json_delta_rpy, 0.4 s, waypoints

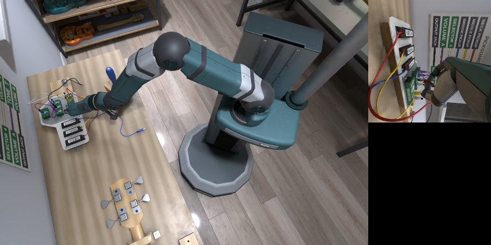R 260 -696 901, -27 -75 -61, 82 -51 26, 0, tips 18 34 107, 19 53 108, 6 46 63. Base. Camera 521 -112 1712, -41 -12 -90, -36 93 3

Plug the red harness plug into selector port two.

{"arm": {"position": {"x": -10.2, "y": -43.9, "z": -0.4}, "rotation": {"roll": -6.7, "pitch": 14.9, "yaw": 3.1}, "thumb": {"thumb_x": 0.9, "thumb_y": 15.9, "thumb_z": -10.0}, "index": {"index_x": 4.2, "index_y": -18.9, "index_z": -15.0}, "middle": {"middle_x": 0.0, "middle_y": 0.1, "middle_z": 0.0}}}
